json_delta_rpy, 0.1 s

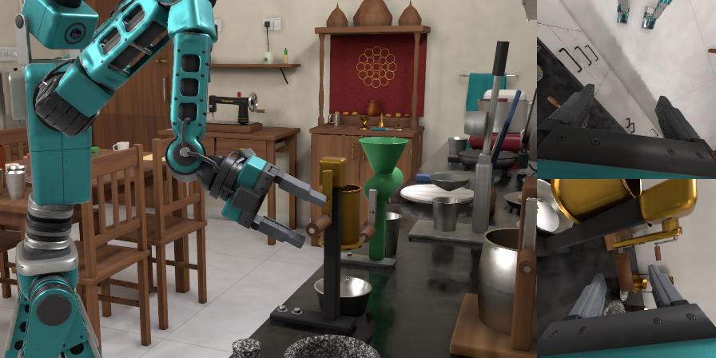R 361 -578 205, 78 -44 -44, 32 -32 89, 65. L 344 -42 406, 0 0 -100, 0 100 0, 94. Camera -43 -1416 456, 37 91 -20, 93 -38 -1

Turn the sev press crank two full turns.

{"right": {"position": {"x": -13.1, "y": 6.4, "z": 7.1}, "grip": 0.92}}
